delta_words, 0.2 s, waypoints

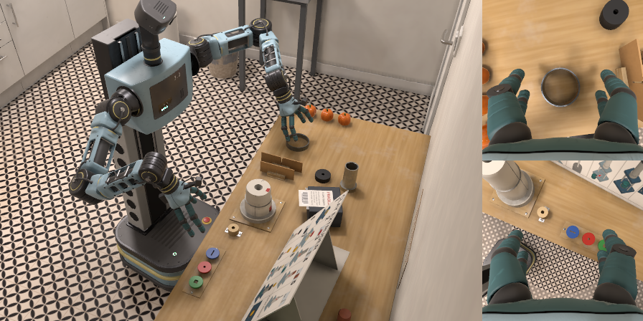R -142 1125 1015, 50 87 1, 2 0 -100, 112, tips 19 -66 131, 19 66 131, -19 66 131, -19 -66 131. L 214 1204 1525, 43 87 -22, -54 6 -84, 110, tips 19 63 131, 19 -63 131, -19 -63 131, -19 63 131. Base. Camera 1291, -1 67 74, 100 1 0

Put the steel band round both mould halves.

R right 0t500500500i500500499m500500500r500500499 L right 10 down 15 away 6 tipnear 3 ccw 4 tipleft 1 close 1i500500500m500500500r500500500 B500500500
